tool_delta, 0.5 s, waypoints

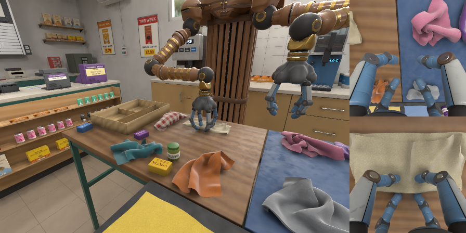R 155 373 816, 1 100 1, 19 0 -98, 55, tips 0 -38 178, 37 0 178, 0 36 178, -37 0 178. L 422 202 580, 0 100 0, 98 0 19, 70, tips 0 45 179, 45 0 179, 0 -45 179, -44 0 179. Base. Camera 391, -1 36 93, 100 2 0

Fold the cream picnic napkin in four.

R503497502500500500461t500517495i478500492m500478492r523500492 L500500500500500500499t500500500i500500500m500500500r500500500 B500500500
